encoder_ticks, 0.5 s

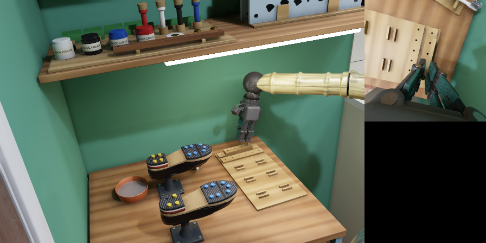R joints 113 24 68 74 -58 -77 -45, 890 -45 72, 0 20 -98, 100 -3 -1, 11. Torso joints 401. Base. Camera -201 464 792, 86 -20 -46, -28 -96 -10
3333,2325,2826,2890,1386,1173,1535,11,401,0,0,2048

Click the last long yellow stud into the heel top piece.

3383,2370,2835,3025,1385,1183,1621,0,401,0,0,2048
